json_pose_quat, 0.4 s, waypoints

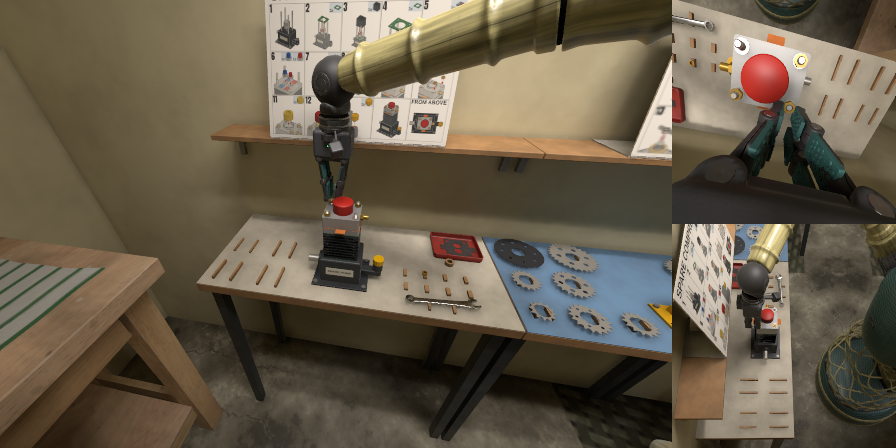R 688 18 223, 0 1 -100, 22 98 1, 12. Camera 138 2 508, 82 2 -57, 2 -100 0
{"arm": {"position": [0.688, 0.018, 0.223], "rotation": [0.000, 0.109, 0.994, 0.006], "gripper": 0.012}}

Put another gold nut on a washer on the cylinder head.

{"arm": {"position": [0.688, 0.019, 0.222], "rotation": [0.003, 0.096, 0.995, 0.005], "gripper": 0.022}}
